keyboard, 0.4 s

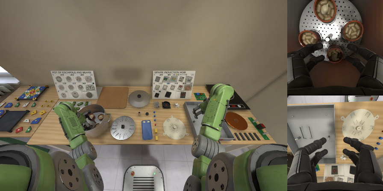R 412 623 344, 0 100 0, -100 0 0, 43, tips 18 -30 146, 18 30 146, -18 30 146, -18 -30 146. L -449 745 333, 12 99 7, 54 0 -84, 57, tips 19 36 137, 18 -37 136, -18 -36 137, -18 36 137. Base. Head 0 49. Camera 826, 0 76 65, 100 0 0

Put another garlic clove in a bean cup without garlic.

L> d3 r51 w3 x3 thumb 0 -2 -3 index 0 3 -4 middle 0 2 -4 ring 0 -3 -4
